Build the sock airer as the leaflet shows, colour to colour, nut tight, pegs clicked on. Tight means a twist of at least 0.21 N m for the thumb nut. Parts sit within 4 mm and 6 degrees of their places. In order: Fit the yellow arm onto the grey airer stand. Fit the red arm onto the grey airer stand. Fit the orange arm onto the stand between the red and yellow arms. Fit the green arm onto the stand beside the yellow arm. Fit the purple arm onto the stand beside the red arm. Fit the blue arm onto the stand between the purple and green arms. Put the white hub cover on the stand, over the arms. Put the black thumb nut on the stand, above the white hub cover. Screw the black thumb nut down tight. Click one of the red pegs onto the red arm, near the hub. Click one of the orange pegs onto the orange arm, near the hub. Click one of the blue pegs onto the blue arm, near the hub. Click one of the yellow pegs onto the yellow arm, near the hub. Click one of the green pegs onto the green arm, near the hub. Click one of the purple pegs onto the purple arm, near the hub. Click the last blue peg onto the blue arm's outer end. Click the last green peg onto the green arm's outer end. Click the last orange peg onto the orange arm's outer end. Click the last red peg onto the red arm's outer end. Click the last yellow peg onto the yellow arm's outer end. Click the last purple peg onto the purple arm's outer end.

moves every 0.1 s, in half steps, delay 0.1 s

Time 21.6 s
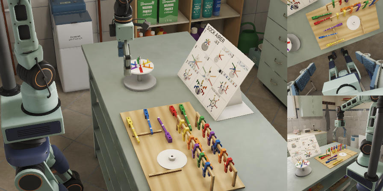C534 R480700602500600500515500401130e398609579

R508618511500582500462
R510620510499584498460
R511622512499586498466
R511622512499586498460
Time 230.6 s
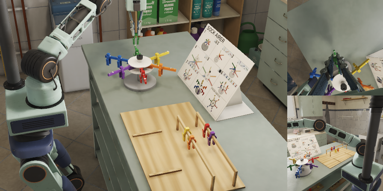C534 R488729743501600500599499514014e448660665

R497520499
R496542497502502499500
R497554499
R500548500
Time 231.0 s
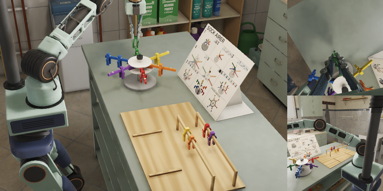C534 R487736743501600500599499514014e449660664

R502542499
R502532499
R500524500
R500518500
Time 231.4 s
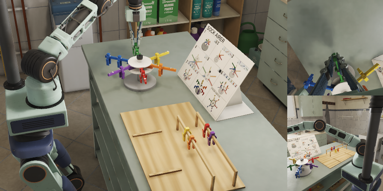C534 R487744743501600501599499514014e450661664

hold
R500506500
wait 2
R500500500500500500500
hold
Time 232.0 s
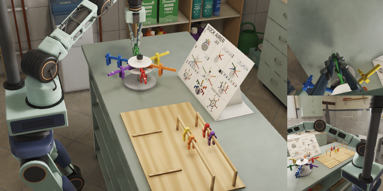C534 R487745743501600501599498514014e450661664

hold
hold
R501502502500500500514
hold
hold
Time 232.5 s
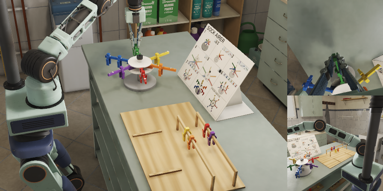C534 R487745743502600501599498514015e450661664

hold
R502488495
R505466484499500503500
R512448459501504502500
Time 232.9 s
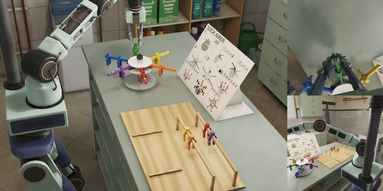C534 R487744743502600501599498514028e450661664

R525446419500516500500
R537454385500534500500
R542470371499554503500
R542484371499568503500
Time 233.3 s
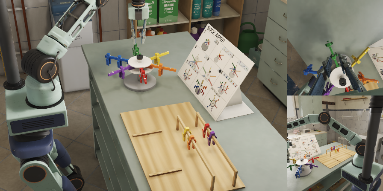C534 R493734727502600501600498500028e451645651

R543492368498574501500
R543496368498574501500
R543498368496572502500
R544500370496572502500
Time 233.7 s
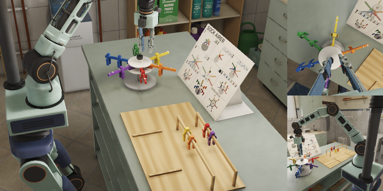C534 R502732698502600502586499449028e449631634

R543500368498572501500
R542500371498572501500
R543500368498574501500
R545500367498572501500
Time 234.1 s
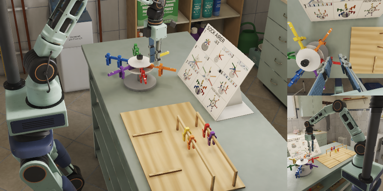C534 R512732669501600500546500411028e446624623

R544500370498570501500
R545500367498574501500
R544500370500574500500
R542500371500572500500
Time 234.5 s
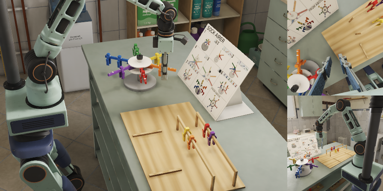C534 R521732640500600500492500400028e447622615

R542500371498570501500
R544502370498572501500
R545502367499574498500
R543506368499572498500
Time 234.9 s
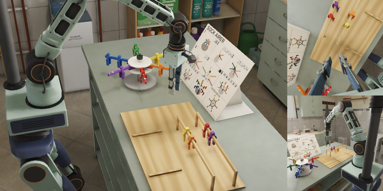C534 R531732612500600500440500420028e452624609

R544512370500572500500
R543526373500564500500
R539546382497544499500
R531556404497524499500
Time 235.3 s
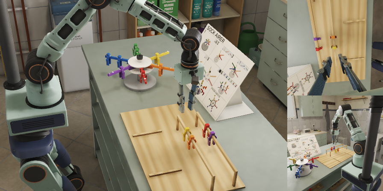C534 R540735583500600501408500461028e462631601

R519558442499510498500
R509548475
R502526495
R501508502
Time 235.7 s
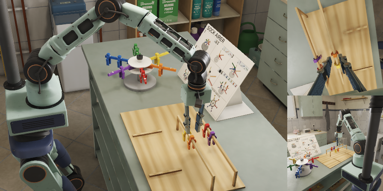C534 R545746568500600501404500473028e470640595

hold
hold
R501514502
R502528504
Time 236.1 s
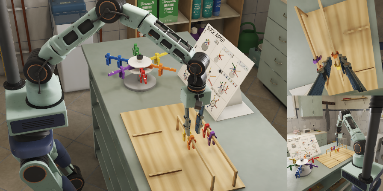C534 R545747568501600500404501472028e470640595

R499532503
R498526501
R500516500
hold
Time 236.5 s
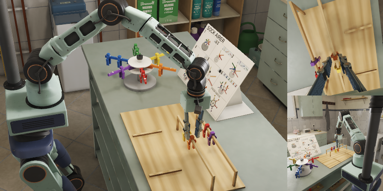C534 R545753569500600500404500472028e472642595

hold
R500498500498500501472
hold
R500500500
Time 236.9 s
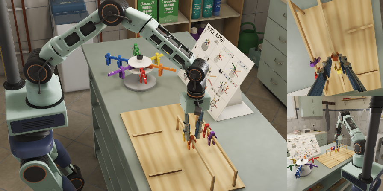C534 R545754569500600500404500472028e472643595

hold
hold
hold
hold
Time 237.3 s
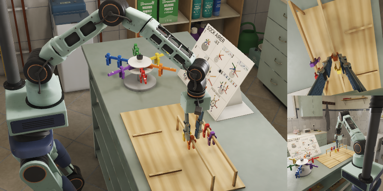C534 R545754569500600499404500472024e472643596

hold
hold
hold
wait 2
R500472500
